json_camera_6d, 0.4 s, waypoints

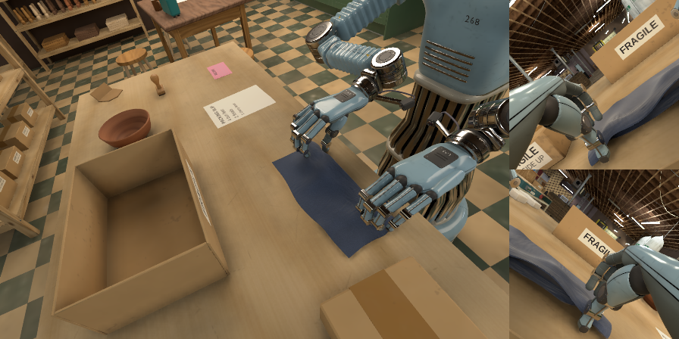R 151 -53 640, -13 78 62, -89 18 -41, 46, tips 16 57 128, 25 120 127, 7 120 127, -11 121 122, -27 123 106. L 241 77 495, -13 78 61, 89 -18 42, 46, tips 16 -58 127, 25 -120 127, 6 -120 127, -11 -122 122, -27 -124 106. Camera 481, -18 -67 -72
{"right": {"position": [0.151, -0.053, 0.640], "rotation": [0.432, 0.605, -0.669, -0.893, 0.181, -0.413], "gripper": 0.046, "thumb": [0.016, 0.057, 0.128], "index": [0.025, 0.120, 0.127], "middle": [0.007, 0.120, 0.127], "ring": [-0.011, 0.121, 0.122], "little": [-0.027, 0.123, 0.106]}, "left": {"position": [0.241, 0.077, 0.495], "rotation": [-0.433, -0.603, 0.670, 0.892, -0.177, 0.416], "gripper": 0.046, "thumb": [0.016, -0.058, 0.127], "index": [0.025, -0.120, 0.127], "middle": [0.006, -0.120, 0.127], "ring": [-0.011, -0.122, 0.122], "little": [-0.027, -0.124, 0.106]}}

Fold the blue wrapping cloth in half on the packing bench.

{"right": {"position": [0.149, -0.052, 0.641], "rotation": [0.432, 0.605, -0.669, -0.893, 0.181, -0.412], "gripper": 0.035, "thumb": [0.016, 0.062, 0.127], "index": [0.025, 0.115, 0.127], "middle": [0.007, 0.115, 0.127], "ring": [-0.011, 0.116, 0.122], "little": [-0.027, 0.118, 0.106]}, "left": {"position": [0.239, 0.078, 0.495], "rotation": [-0.434, -0.603, 0.669, 0.892, -0.181, 0.415], "gripper": 0.034, "thumb": [0.016, -0.063, 0.126], "index": [0.025, -0.115, 0.127], "middle": [0.006, -0.115, 0.127], "ring": [-0.011, -0.116, 0.122], "little": [-0.027, -0.119, 0.106]}}
